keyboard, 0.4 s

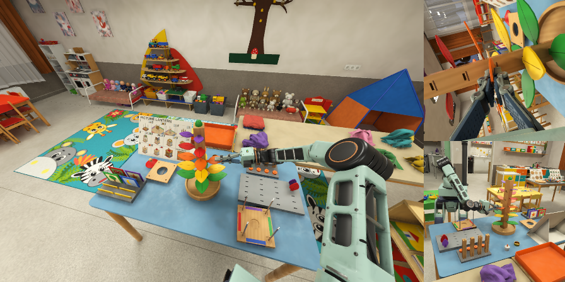R 36 560 511, -97 21 9, 21 98 1, 3. Base. Camera 794, 0 64 77, 100 0 0

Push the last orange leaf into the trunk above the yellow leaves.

> a5 f1 x3
